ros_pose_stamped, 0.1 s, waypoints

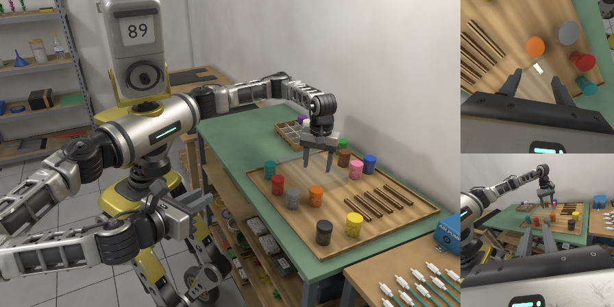R 370 -134 268, 0 98 -17, 100 0 0, 21. L 437 320 127, 0 0 -100, -98 -18 0, 61. Base. Camera 777 -518 705, -55 66 -51, 79 62 -5
right_pose: {position: {x: 0.3704, y: -0.1339, z: 0.2681}, orientation: {x: -0.543, y: -0.541, z: -0.455, w: 0.454}}
right_gripper: {position: 0.0209}
left_pose: {position: {x: 0.4369, y: 0.3205, z: 0.1266}, orientation: {x: 0.770, y: -0.638, z: -0.001, w: 0.002}}
left_gripper: {position: 0.0608}
base: {forward: 0.0000, left: 0.0000, turn_left: 0.000}

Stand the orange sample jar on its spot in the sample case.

right_pose: {position: {x: 0.3700, y: -0.1348, z: 0.2683}, orientation: {x: -0.542, y: -0.541, z: -0.455, w: 0.454}}
left_pose: {position: {x: 0.4577, y: 0.2859, z: 0.1166}, orientation: {x: 0.769, y: -0.640, z: 0.003, w: 0.001}}
base: {forward: 0.0000, left: 0.0000, turn_left: -0.001}
